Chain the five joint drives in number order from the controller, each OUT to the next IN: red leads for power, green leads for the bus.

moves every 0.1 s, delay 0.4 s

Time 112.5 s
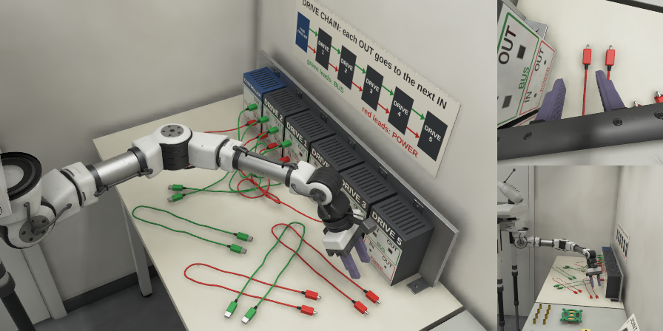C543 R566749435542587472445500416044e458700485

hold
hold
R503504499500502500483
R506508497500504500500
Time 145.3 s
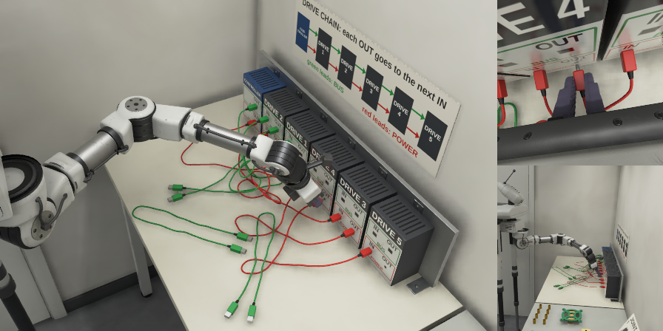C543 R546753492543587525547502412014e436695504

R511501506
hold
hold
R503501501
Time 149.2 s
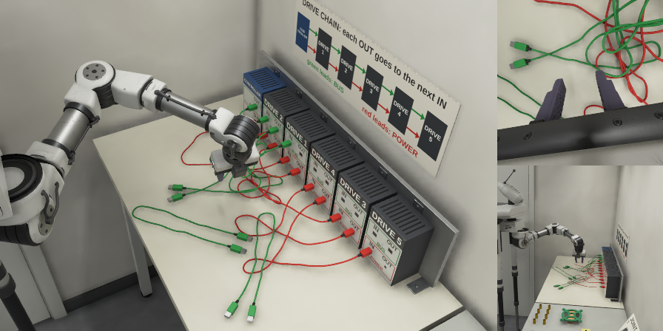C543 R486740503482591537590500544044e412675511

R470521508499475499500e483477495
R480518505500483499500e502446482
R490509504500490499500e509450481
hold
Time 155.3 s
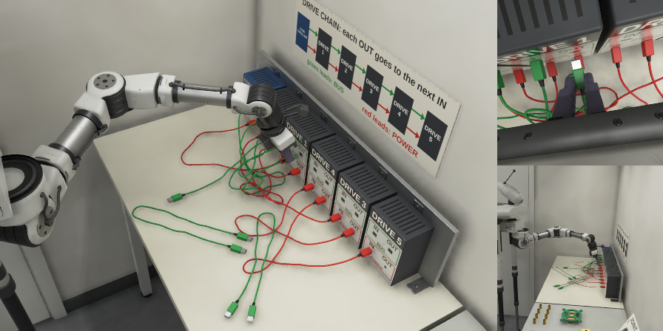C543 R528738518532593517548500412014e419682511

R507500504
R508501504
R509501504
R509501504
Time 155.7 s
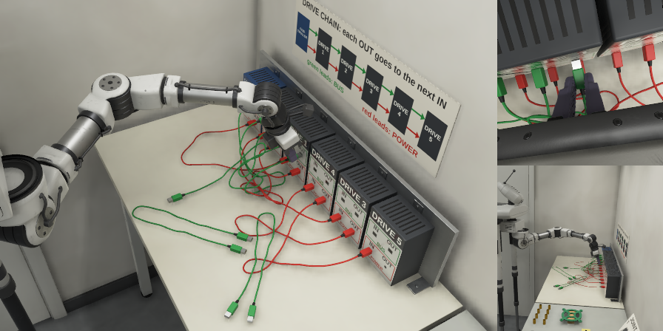C543 R530738519531593518547501412014e422682509

R510501505
R509501504
hold
hold
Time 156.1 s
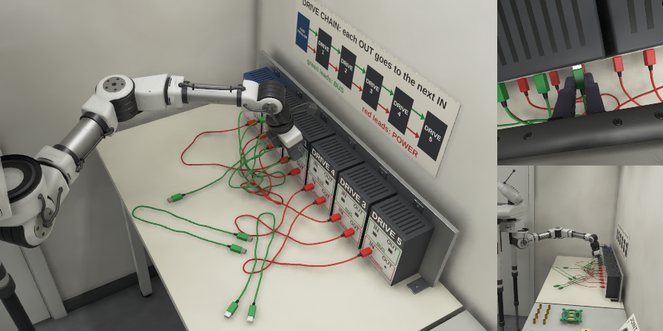C543 R532738520530594517547501412014e425683508

R503501501e496496501
R499501499
R498500499
R498500499500500499500
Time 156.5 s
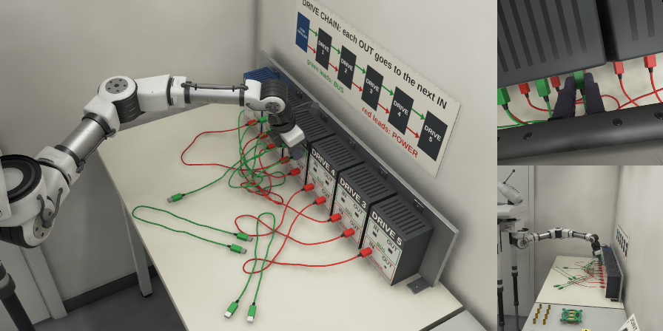C543 R533738520529594517547502412014e426683508

hold
hold
R500500499
R500500500499500501513
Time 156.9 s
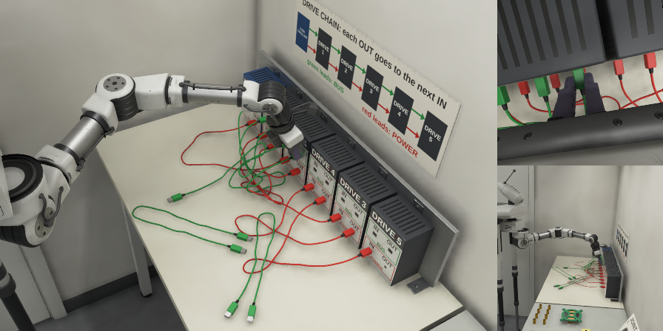C543 R533738520531593518547501412014e425682508

hold
R500500500
hold
hold
hold
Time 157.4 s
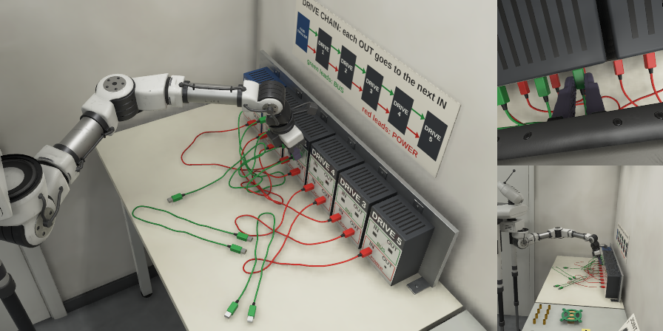C543 R533738520531593517547501412014e425682508

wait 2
R496493498
R490487495500501500500
R483483493501507499500
R478485493500514499500
R473493494500525500500e466501511
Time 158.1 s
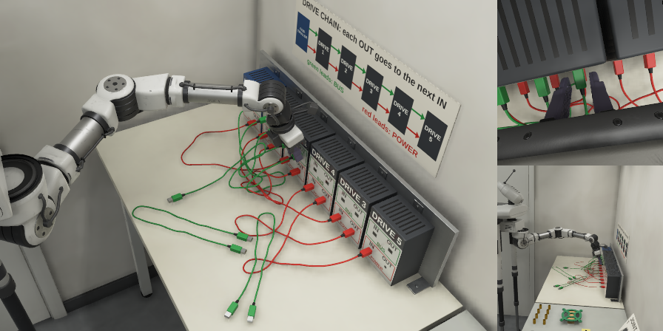C543 R533738520531594517547501412027e425682508

R469501495500534500517e464509512
R467507496501539500500e464516511
R467508496500541499500e467521509
R467509496500542500500
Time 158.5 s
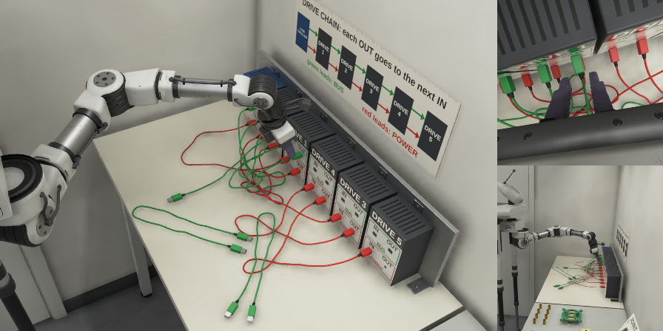C543 R528733518532593516542501409027e418680511

R467508496500542500500
R467508496500542500500e483518503
R467509495500542500500e486517502
R467509495500542500500e491514502
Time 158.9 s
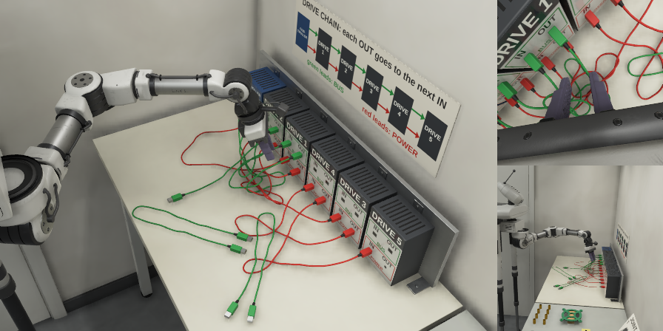C543 R514734515536593497489501401027e404685515

R467509495500542500500e494511501
R467509496500542500500e496510500
R468508495500542500500e499507500
R468508495500542500500e501505500
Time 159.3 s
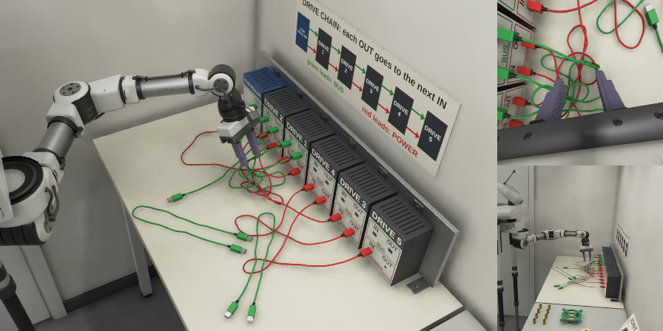C543 R501737513529593477436501423044e396693516

R467510495500542501500e501503500
R467508496500542501500e498497500
R467508496500543501500
R467508495501543500500
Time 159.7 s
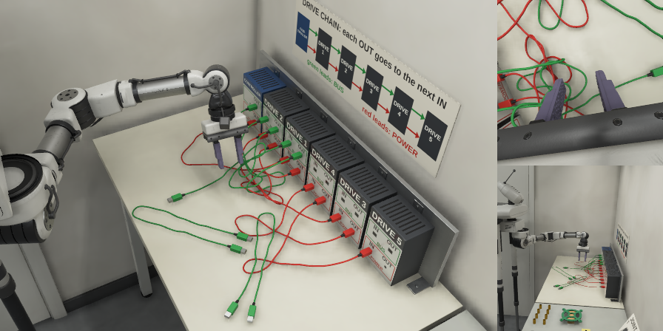C543 R490740512514593465407501464044e394698516

R468510495500542500500
R469512496500540501500
R471515496500537501500
R476518496500530501500
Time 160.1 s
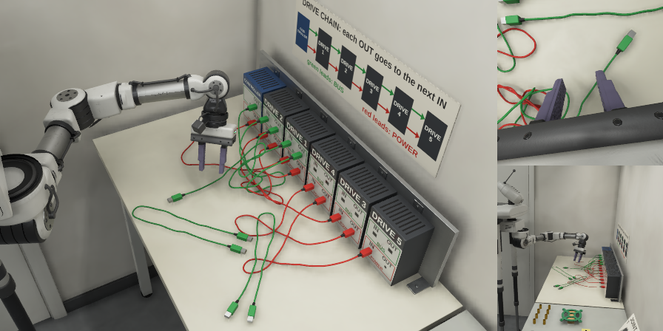C543 R475743509489592463404500529044e393698516

R483518497500522501500
R491512499500512500500
hold
R500501500
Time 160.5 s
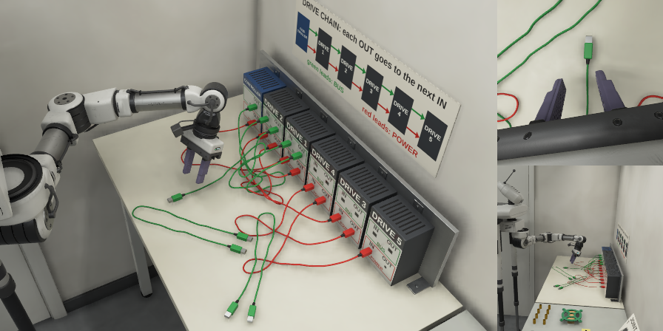C543 R462748507471592475434500576044e390701516

hold
hold
R497503498500500500483e497498500
R494507496e494495500
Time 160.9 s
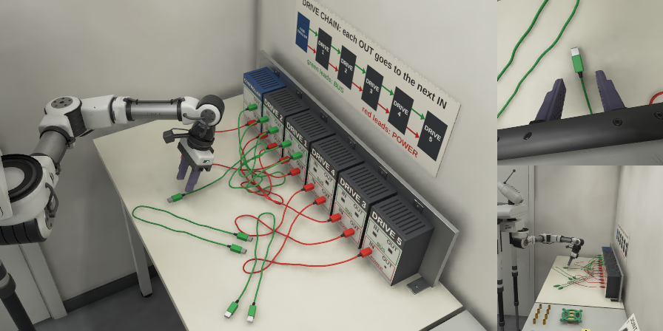C543 R458753506466592481451500587044e388703516

R491511495e491489501
R490513494e491486500
R492513495500499500500e493489500
R494510496e494489500
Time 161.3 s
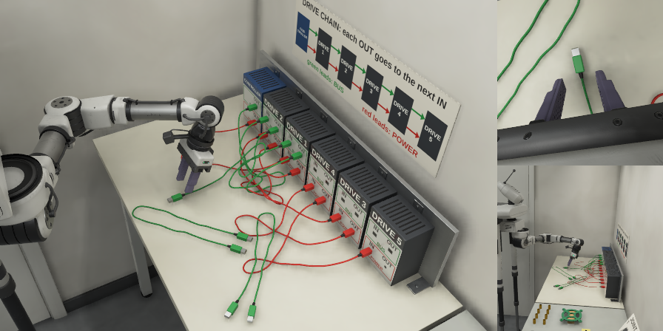C543 R457754506466592481451500587043e388703516

R496511498e497495500
R498507499e500492501
Re501492501
hold
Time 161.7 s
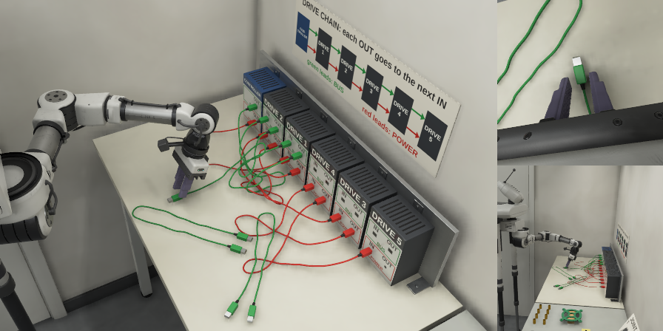C543 R454759504466592481451500587027e384699516

hold
hold
R500501500500500500473
hold
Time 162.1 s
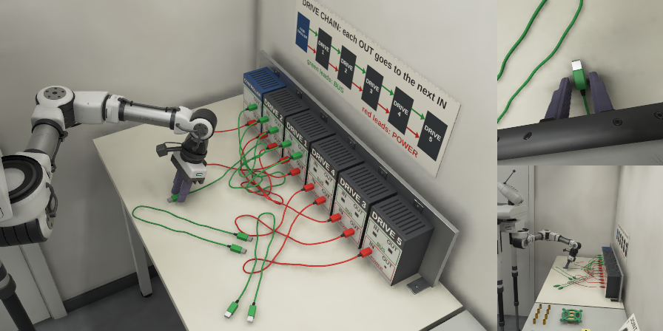C543 R453761503466592480451500587027e383696516

hold
hold
hold
hold
R500498500
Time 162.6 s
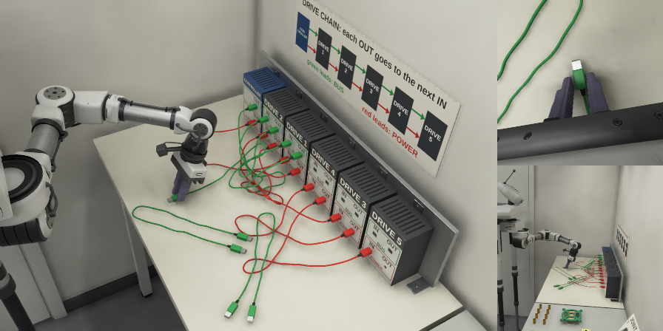C543 R453761503466592480451500587015e383696516

R500491500
R501482500500499500500e503474499
R506471498500495500500e504469499
R511463495500489500500e506472498
R520463492500480500500e509484499
R526469490500473501500e512488499
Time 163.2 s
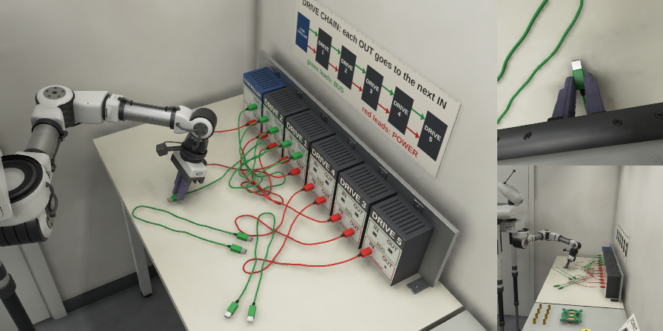C543 R453760503466592480451500587014e383695516

R533479487499466500500e514491499
R537489485499463500500e513495499
R540494485499460500500
R540495485499460500500
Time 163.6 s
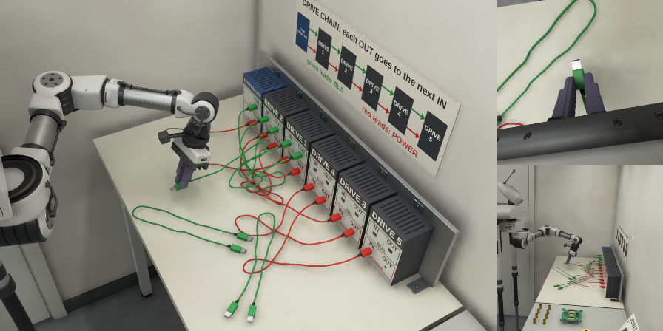C543 R456749502469592478442500581014e385685516

R540495485499460499500
R540495484500460499500
R540495484500459500500
R540496485500459500500e508489498
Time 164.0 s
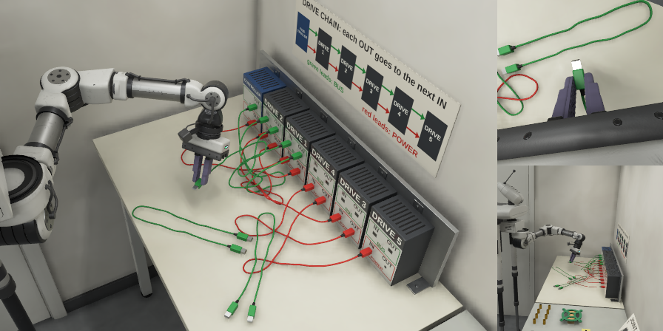C543 R469741497481592465411499546014e391682515

R540496485499460499500e510485497
R540495485499460499500e513480495
R540495484499460500500e517477493
R540495484500460500500e522472490
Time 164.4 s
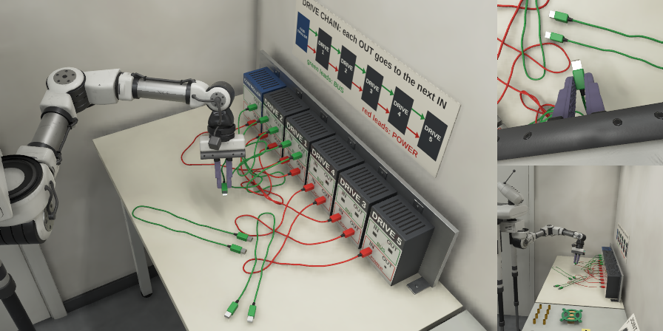C543 R488739490505592462401499485014e395682515

R539495484500460500500e526473488
R539496484500460500500e531485489
R540496484500460500500e535493489
R540496484499460500500e539499488
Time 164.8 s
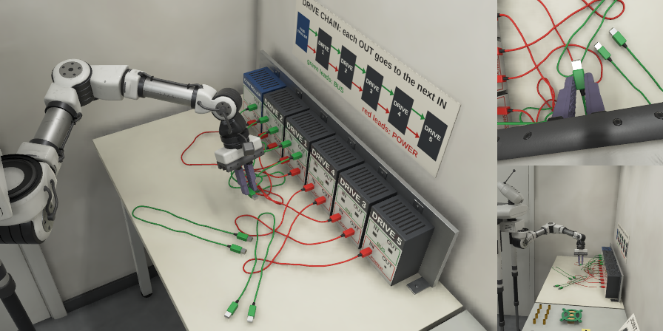C543 R504738485525592470425499434014e400675513

R540496484500459500500e544503485
R539496485500459500500
R539497486500462500500
R537499490500467499500e546505475
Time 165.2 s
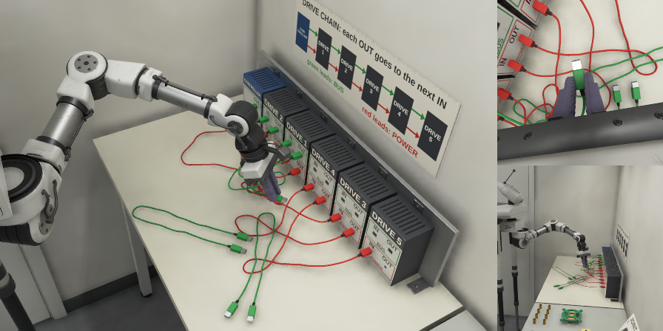C543 R520736479537592488470500405014e413668509

R533503496500476499500e538516481
R529508503500485500500e529517485
R523510507e519511489
R517509507500498500500e512508493
